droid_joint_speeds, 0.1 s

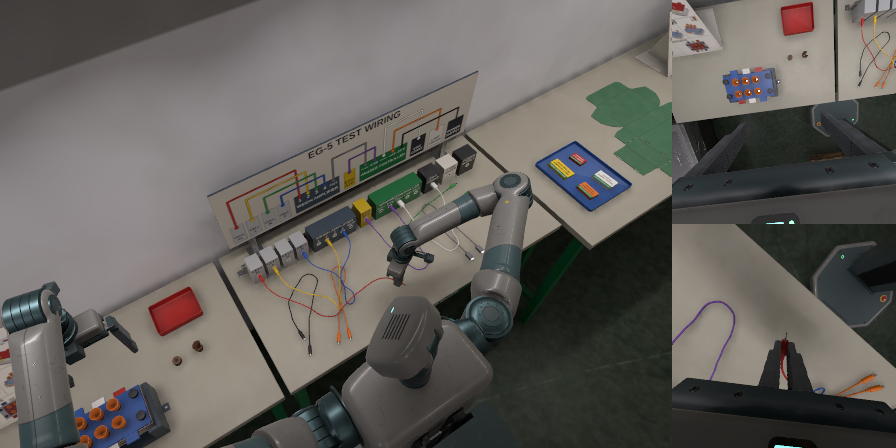R joints 91 57 -114 133 74 -73 -131, 424 -275 78, 0 0 -100, -50 87 0, 10. L joints 0 125 18 91 126 -103 11, 427 550 543, 0 0 -100, 0 -100 0, 128. Torso joints 788. Base. Camera -138 263 1513, 50 -28 -82, -53 -85 -4

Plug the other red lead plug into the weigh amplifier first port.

[0.06, -0.26, 0.10, -0.27, 0.20, -0.02, 1.57, 1.00, 0.00, 0.01, 0.01, -0.02, 0.01, -0.02, -0.01, 0.00, -0.010, 0.000, 0.000, 0.00]
